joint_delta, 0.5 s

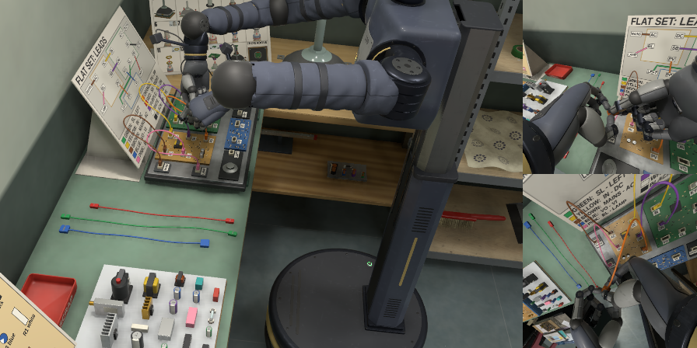R joints 60 28 -63 89 84 -82 120, 520 -4 981, -29 85 -44, 23 -38 -90, 0, tips 15 37 124, 17 55 125, 6 44 66, -9 41 58, -21 40 53. L joints 96 18 -120 116 -143 77 -18, 514 9 969, 27 -42 -87, -81 -59 3, 4, tips 18 -34 106, 18 -61 107, 6 -45 63, -10 -42 56, -22 -42 51. Torso joints 755. Base. Camera 308 1279 1899, 1 -76 -65, -99 -8 7

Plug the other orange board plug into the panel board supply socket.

R500500500500500500500501t501511496i501491497m500501497r499503497l500501498 L500501500501500500500507t500506501i499495500m500500500r500501501l501500501 B500500500
